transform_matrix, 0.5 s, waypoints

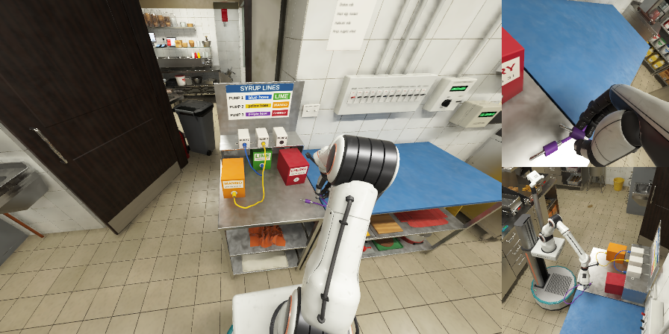R 577 -321 84, -9 21 -97, 19 -96 -22, 13, tips 21 48 177, 34 84 178, 9 81 178, -15 61 80, -31 59 73. Base. Camera 27 143 795, 76 -10 -64, -14 -99 0
matrix: 0.978 0.191 -0.088 0.577 0.206 -0.956 0.210 -0.321 -0.044 -0.223 -0.974 0.084; gripper: 0.013; thumb: 0.021 0.048 0.177; index: 0.034 0.084 0.178; middle: 0.009 0.081 0.178; ring: -0.015 0.061 0.080; little: -0.031 0.059 0.073
base: 0.000 0.000 0.000

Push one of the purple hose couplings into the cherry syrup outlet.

matrix: 0.996 0.031 0.078 0.590 0.030 -0.999 0.010 -0.300 0.078 -0.008 -0.997 0.074; gripper: 0.000; thumb: 0.023 0.071 0.169; index: 0.032 0.071 0.174; middle: 0.008 0.070 0.173; little: -0.030 0.059 0.073
